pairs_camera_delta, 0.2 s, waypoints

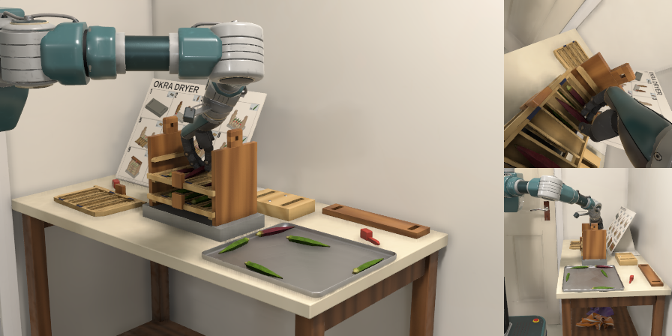R -113 -8 1772, 17 89 42, -76 -14 63, 10, tips 16 32 125, 23 58 126, 7 56 125, -10 42 57, -22 41 52. Base. Camera 1342, 0 -97 -25

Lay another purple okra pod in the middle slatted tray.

position x=+0 y=+2 z=+1 rotation rx=+0.0 ry=-0.2 rz=-0.1 grip=-10 thumb thumb_x=+0 thumb_y=+8 thumb_z=-2 index index_x=-1 index_y=-4 index_z=-1 middle middle_x=+0 middle_y=-3 middle_z=-1 ring ring_x=+0 ring_y=+0 ring_z=+0 little little_x=+1 little_y=-1 little_z=+1 | base forward=+0 left=+0 turn_left=+0.0
